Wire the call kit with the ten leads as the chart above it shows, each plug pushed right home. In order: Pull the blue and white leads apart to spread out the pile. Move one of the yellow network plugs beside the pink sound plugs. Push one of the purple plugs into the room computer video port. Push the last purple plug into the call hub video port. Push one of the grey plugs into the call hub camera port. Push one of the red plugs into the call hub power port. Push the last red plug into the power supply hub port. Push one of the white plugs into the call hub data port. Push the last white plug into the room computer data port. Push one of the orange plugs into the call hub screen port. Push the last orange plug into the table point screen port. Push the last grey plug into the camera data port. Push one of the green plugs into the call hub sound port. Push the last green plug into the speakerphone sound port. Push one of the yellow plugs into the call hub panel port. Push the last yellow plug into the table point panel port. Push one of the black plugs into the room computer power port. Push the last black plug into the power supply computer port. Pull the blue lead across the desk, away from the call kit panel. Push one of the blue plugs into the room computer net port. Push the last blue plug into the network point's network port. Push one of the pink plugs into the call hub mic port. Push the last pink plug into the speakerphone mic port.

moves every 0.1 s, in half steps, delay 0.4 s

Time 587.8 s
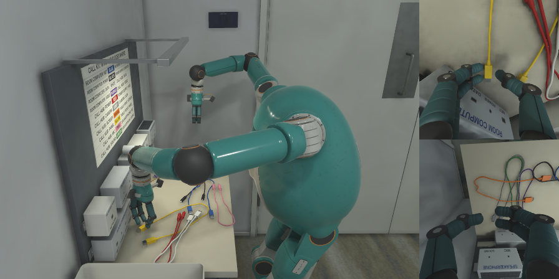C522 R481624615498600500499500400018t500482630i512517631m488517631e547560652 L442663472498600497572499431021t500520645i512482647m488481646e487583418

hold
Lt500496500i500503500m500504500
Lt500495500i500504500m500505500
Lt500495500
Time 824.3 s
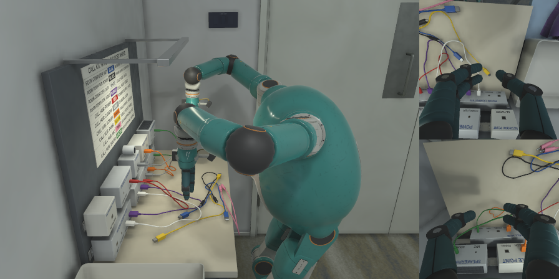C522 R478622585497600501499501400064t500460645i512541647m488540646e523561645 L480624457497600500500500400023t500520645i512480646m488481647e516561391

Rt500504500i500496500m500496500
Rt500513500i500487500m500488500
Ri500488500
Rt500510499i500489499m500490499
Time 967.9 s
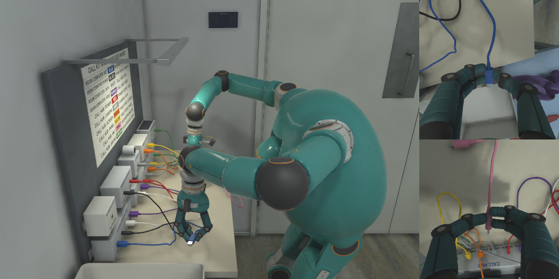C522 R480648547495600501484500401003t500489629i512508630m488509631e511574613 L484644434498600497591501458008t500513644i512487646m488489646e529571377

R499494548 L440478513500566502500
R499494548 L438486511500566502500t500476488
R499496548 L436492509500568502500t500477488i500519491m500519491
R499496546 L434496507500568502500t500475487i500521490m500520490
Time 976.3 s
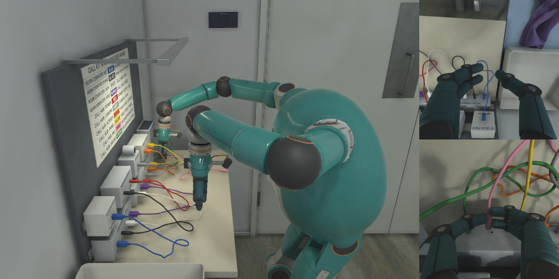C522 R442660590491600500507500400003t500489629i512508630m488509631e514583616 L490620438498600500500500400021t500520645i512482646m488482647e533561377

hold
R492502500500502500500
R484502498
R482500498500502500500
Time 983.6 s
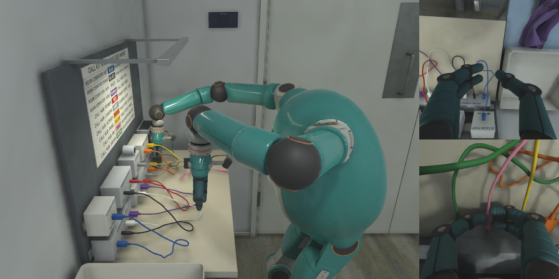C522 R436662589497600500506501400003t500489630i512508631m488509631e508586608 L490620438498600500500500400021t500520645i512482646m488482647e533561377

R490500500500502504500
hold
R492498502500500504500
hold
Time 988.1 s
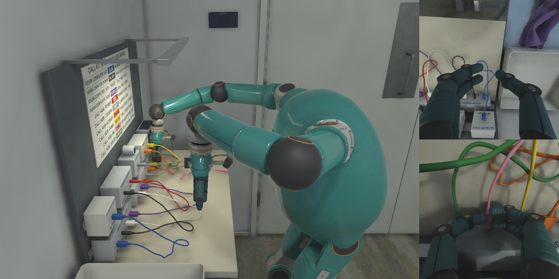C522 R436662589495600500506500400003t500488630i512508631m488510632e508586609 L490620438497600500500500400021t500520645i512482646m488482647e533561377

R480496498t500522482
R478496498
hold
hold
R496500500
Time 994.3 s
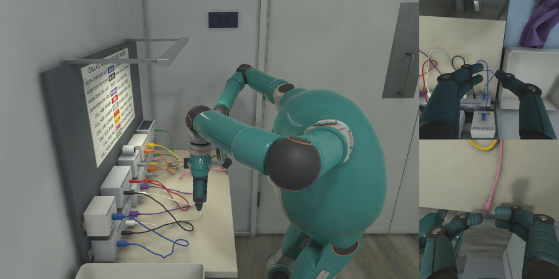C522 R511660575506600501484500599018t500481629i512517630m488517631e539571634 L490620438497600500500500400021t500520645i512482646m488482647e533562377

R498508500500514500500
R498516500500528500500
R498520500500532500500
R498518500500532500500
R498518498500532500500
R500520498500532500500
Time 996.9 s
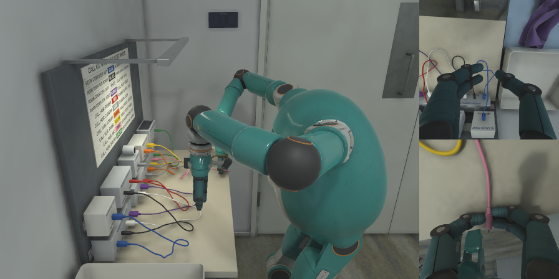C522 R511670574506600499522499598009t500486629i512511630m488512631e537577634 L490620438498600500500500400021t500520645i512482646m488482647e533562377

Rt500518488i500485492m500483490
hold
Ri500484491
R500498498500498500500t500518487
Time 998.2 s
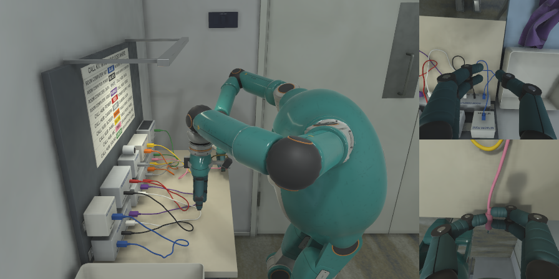C522 R510663565506600501487500599004t500489628i512510629m488510630e529575629 L490620438497600500500500400021t500520645i512482646m488482647e533561377

R487464444500438500500
R479450460500438500500
R476442478500440500500
R476436492498438500500
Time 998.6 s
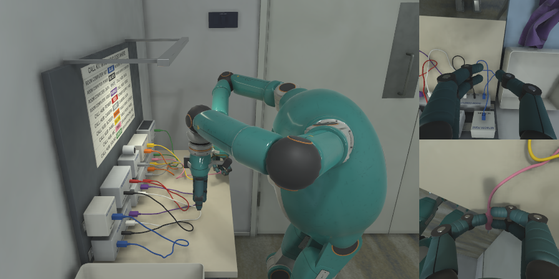C522 R509660550505600503444500583004t500489628i512510629m488510630e516577618 L490620438497600500500500400021t500520645i512482646m488482647e533561377

R476436500498438500500e508456498
R476440502500442500500
R478446502500450500500
R486466502500468500500
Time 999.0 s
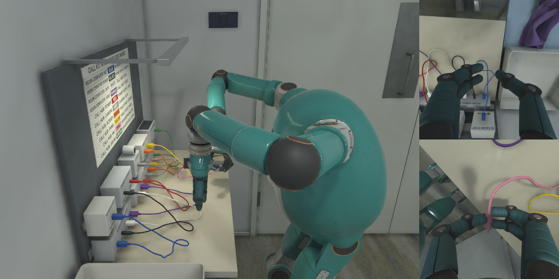C522 R505650541503600505413500550004t500489628i512510629m488510630e510572610 L490620438498600500500500400021t500520645i512482646m488482647e533561377

hold
hold
hold
hold
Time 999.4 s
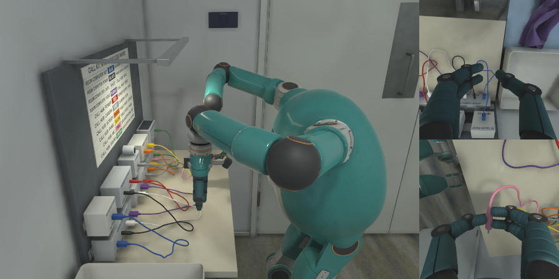C522 R500637542501600505400501510004t500489628i512510629m488510630e512564611 L490620438498600500500500400021t500520645i512482646m488482647e533562377

R493496532500476500500
R483492564500450500500
R479492582500438500500
R479492588502434500500
R479490588502432500500
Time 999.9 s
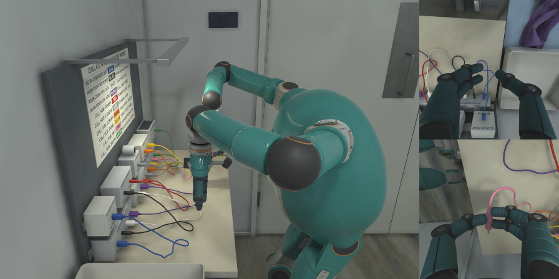C522 R499636542501600505400501504004t500489628i512510629m488510630e512564611 L490620438498600500500500400021t500520645i512482646m488482647e533561377

R477490586500432502500
R471492584500432502500
R463494585502430500500e550490527
R451496577502430500500
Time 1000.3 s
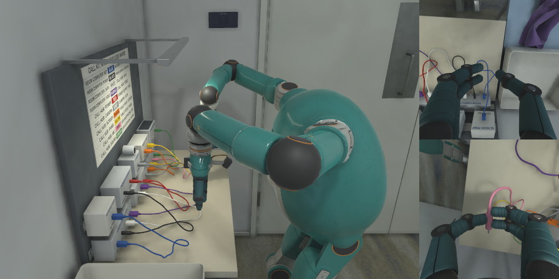C522 R495634558499600505407501463004t500489628i512510629m488510630e524564623 L490620438497600500500500400021t500520645i512482646m488482647e533561377

R441496567502432500500
R433502559502432500500
R427502553500432502500
R423504549500436502500
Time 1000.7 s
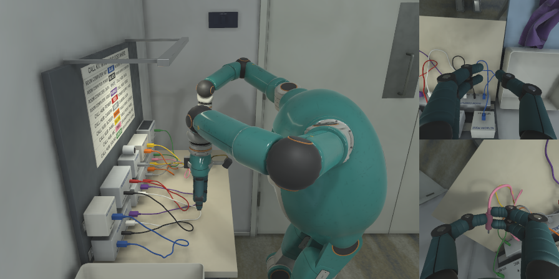C522 R489632576497600504436501423004t500489628i512510629m488510630e537563632 L490620438497600500500500400021t500520645i512482646m488482647e533561377

R423504545500444502500
R421506541502466500500
R419508537
R414512523e445514463
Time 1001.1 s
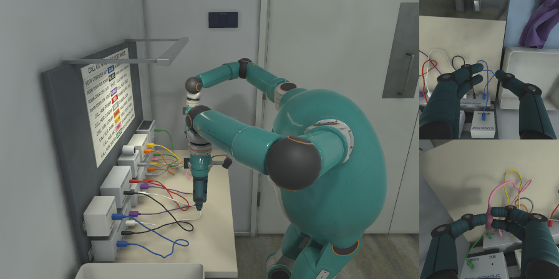C522 R475632589496600501481500402004t500489628i512510629m488510630e538564632 L490620438498600500500500400021t500520645i512482646m488482647e533561377

R414516511500500502500
R424516503
R440518501
R466510499
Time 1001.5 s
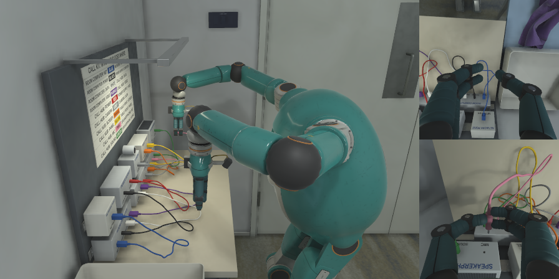C522 R458633599496600500508500400004t500489628i512510629m488510630e529568628 L490620438497600500500500400021t500520645i512482646m488482647e533561377

R488504498
hold
hold
hold
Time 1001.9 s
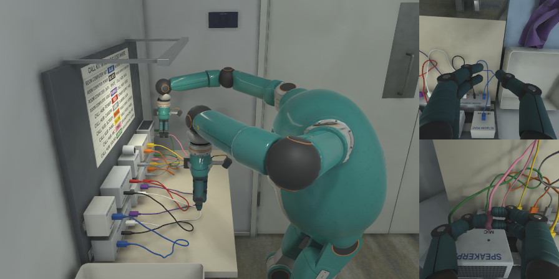C522 R442637600496600500508500400004t500489628i512510629m488510630e517573619 L490620438498600500500500400021t500520645i512482646m488482647e533561377

R500500500
hold
R496498500
R490498500
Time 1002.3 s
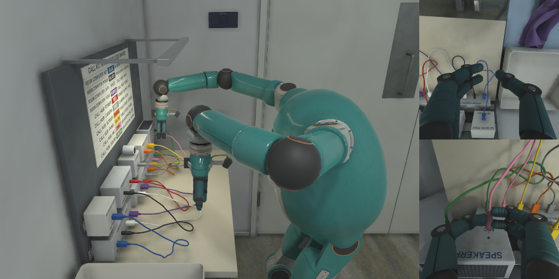C522 R441638600495600500508501400004t500489628i512510629m488510630e516573617 L490620438497600500500500400021t500520645i512482646m488482647e533561377

R484500498
R486500498
R488500500
R490500500
R492500500
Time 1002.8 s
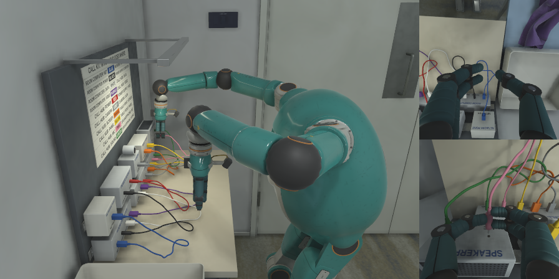C522 R439637600495600500508500400004t500489628i512510629m488510630e515573617 L490620438497600500500500400021t500520645i512482646m488482647e533561377

hold
hold
hold
R492500500
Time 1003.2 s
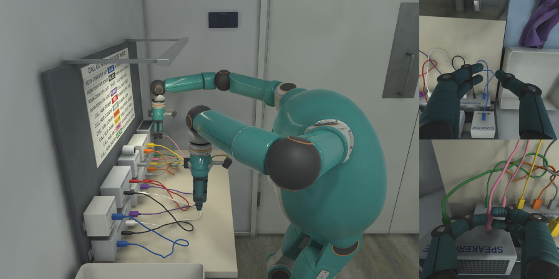C522 R437637600495600500508500400004t500489628i512510630m488510630e513574614 L490620438497600500500500400021t500520645i512482646m488482647e533561377

R486498500
R482498500
R482500500
R480498500
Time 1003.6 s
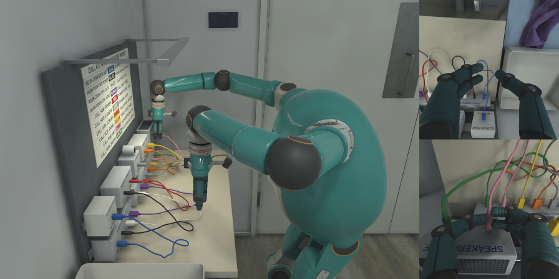C522 R437637600495600500508501400004t500489628i512510630m488510630e513574614 L490620438497600500500500400021t500520645i512482646m488482647e533561377

R478500500
R482500500
R486500500
hold
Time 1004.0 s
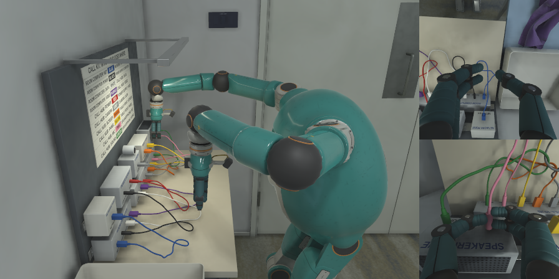C522 R435637600496600500508500400004t500489628i512510630m488510630e511575612 L490620438497600500500500400021t500520645i512482646m488482647e533561377

hold
R494500500
R502500500
R502500500500502500500
R502500500
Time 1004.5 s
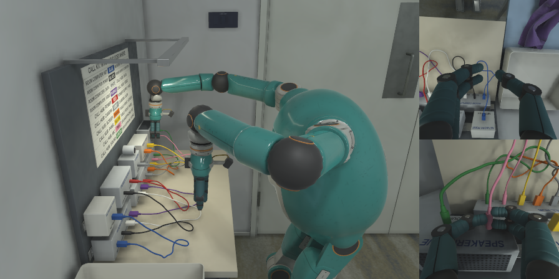C522 R434637600496600500508501400004t500489628i512510630m488510630e510575610 L490620438497600500500500400021t500520645i512482646m488482647e533561377

hold
hold
Rt500519487m500482490
Rt500513491i500489494m500488493
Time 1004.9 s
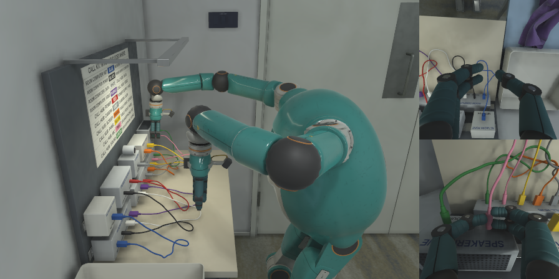C522 R434637600495600500507501400004t500489628i512510630m488510630e511575612 L490620438498600500500500400021t500520645i512482646m488482647e533561377

Rt500502498i500499499m500498498
Rt500494501i500506501m500506500
Rt500493501i500507501m500507500
Rt500493501i500507500m500507500
Rt500496501i500504500m500503500
Rt500499500i500501500
hold
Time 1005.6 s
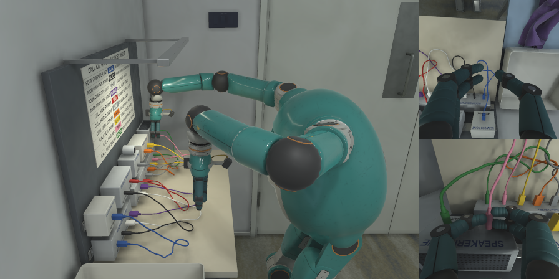C522 R434637600495600500507501400007t500487628i512512630m488512630e511575612 L490620438498600500500500400021t500520645i512482646m488482647e533561377

Rt500501500
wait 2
R516472500 Lt500509500i500491500m500491500
R534444499e528462528 Lt500517500i500482500m500483500
R546426501 Lt500524500i500476500m500476500
R546432499 Lt500526500i500473500m500473500
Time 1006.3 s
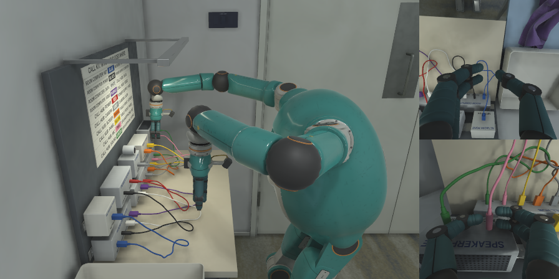C522 R435637600495600500507501400019t500482629i512517630m488517630e511575612 L490620438498600500500500400021t500520645i512482646m488482647e533561377

R528458500 Lt500527500i500473500m500473500
R510486500 Lt500527500i500473500m500473500
Lt500520500i500477499m500481500
Lt500511500i500485499m500485499
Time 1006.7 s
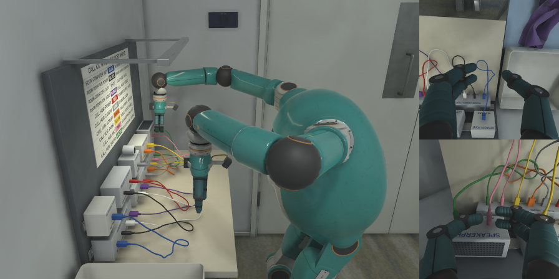C522 R441627600495600501507501400019t500482629i512517630m488517630e516568617 L490620438497600500500500400052t500535646i512467647m488467647e533561377

Lt500507499
R508498496t500493500i500507500m500507500 L498498510
R528498486500502500500t500484501i500515501m500515501 L491498534
R548498479t500483507i500522512m500522512 L485498558
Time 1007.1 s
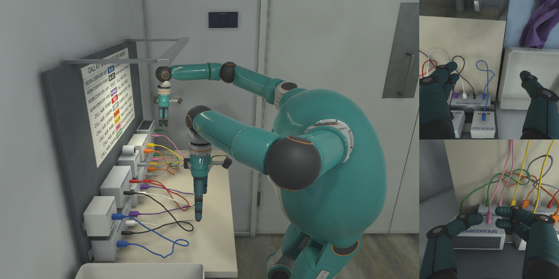C522 R444622600495600500507501400019t500482629i512517630m488517630e519566619 L490620438498600500500500400118t500568646i512433647m488433647e533561377

R556496475500504498500t500478515i500524516m500524516 L483498568
R558496475500504498500t500475513i500523511m500523511 L483498570
R558496473500504498500t500472508i500524505m500524505 L483498568
R558496473498504498500t500475503i500523502m500523502e532484519 L483498566
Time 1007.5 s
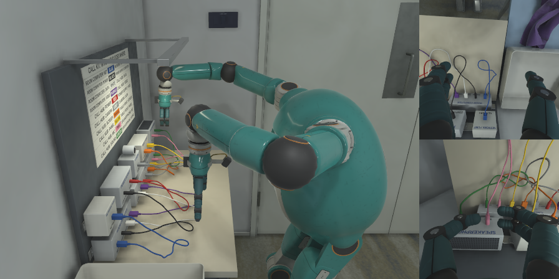C522 R447622599495600500506501400032t500475630i512523631m488524631e521565621 L489620441498600500500500400126t500575645i512426646m488426647e530562379

R558496473498504498500t500480500 L483498568e453498553
R558496475500504498500i500511499m500511499 L483498568502500502500e457496555
R556496475 L483496568e461496557
R556498473500504498500m500503500 L485502566
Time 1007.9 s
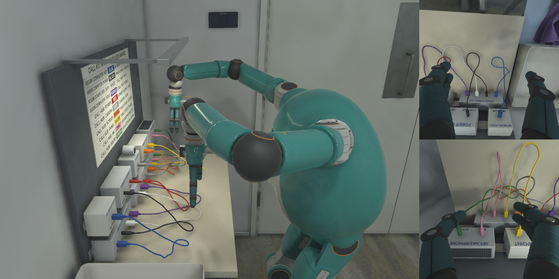C522 R459621593495600501504501400093t500445645i512554646m488554646e528564626 L485620456498600500500500400126t500576645i512426646m488425647e517563389

R554494475 L483498564
R544498481498502498500i500501500 L487500552
R524500490 L494498528
R506500496
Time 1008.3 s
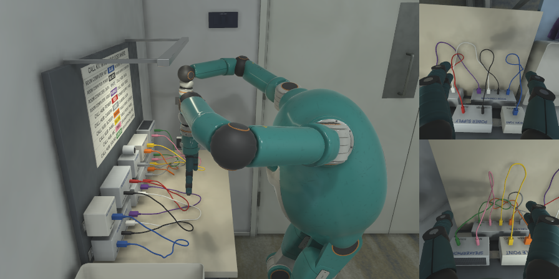C522 R472620588496600501501501400126t500425645i512573647m488573646e535561630 L481619471497600500500500400126t500576645i512426646m488425647e508563401

hold
hold
hold
hold
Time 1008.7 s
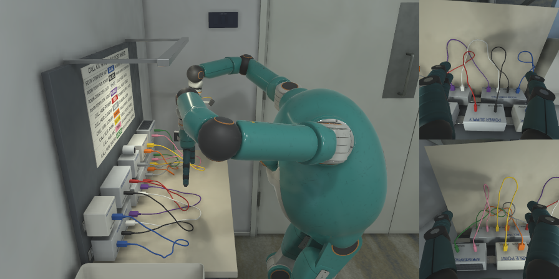C522 R480620584496600500499500400126t500424645i512574646m488574647e539560632 L479619481497600500500500400126t500576645i512426646m488425647e502563410

hold
L500500500
hold
hold
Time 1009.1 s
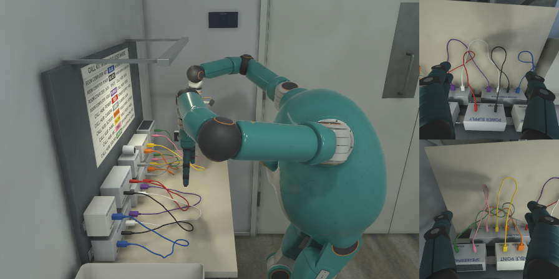C522 R480620583497600500499500400126t500424645i512574646m488574647e539560632 L479619481497600500500500400126t500576645i512426646m488425647e502563410

hold
hold
hold
hold
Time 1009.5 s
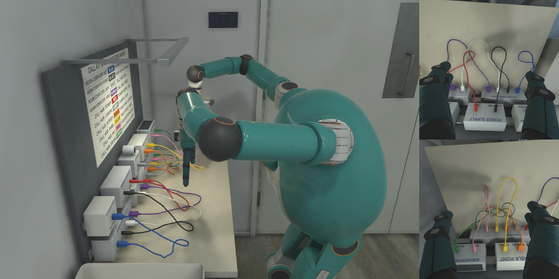C522 R480620583497600500499500400126t500424645i512574646m488574647e539560632 L479619481497600500500500400126t500576645i512426646m488425647e502563410

hold
hold
hold
hold
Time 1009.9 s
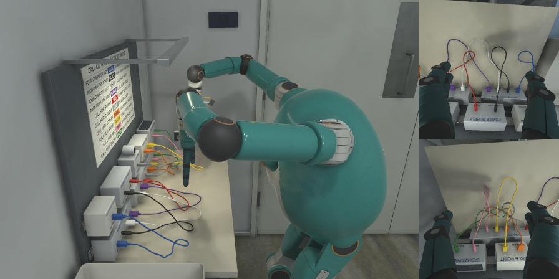C522 R480620583497600500499500400126t500424645i512574646m488574647e539560632 L479619481497600500500500400126t500576645i512426646m488425647e502563410

done
